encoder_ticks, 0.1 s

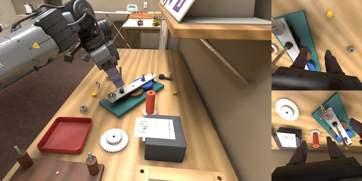R joints 4 20 -54 126 -8 -91 44, 327 2 173, 39 16 -91, -38 92 -1, 56. L joints -21 22 -28 127 -11 -94 76, 274 160 91, 15 9 -98, -50 86 0, 49. Torso joints 786. Base. Camera 431 -431 409, -8 84 -54, 100 9 0
2090,2271,1429,3481,1956,1009,2545,56,1814,2302,1728,3491,1925,980,2909,49,786,0,0,2048

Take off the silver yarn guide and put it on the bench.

2092,2272,1423,3480,1956,1008,2550,56,1809,2304,1730,3494,1925,981,2908,49,786,10,-12,2048
